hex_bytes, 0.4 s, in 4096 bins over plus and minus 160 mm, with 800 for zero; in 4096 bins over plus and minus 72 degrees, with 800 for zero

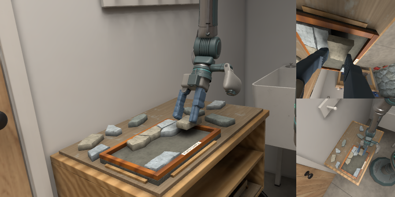R 110 311 821, -32 83 -45, 74 -8 -67, 47. Base. Camera 397, -3 27 96, 100 9 0

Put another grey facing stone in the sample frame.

84D7F98618108027F3955800800800
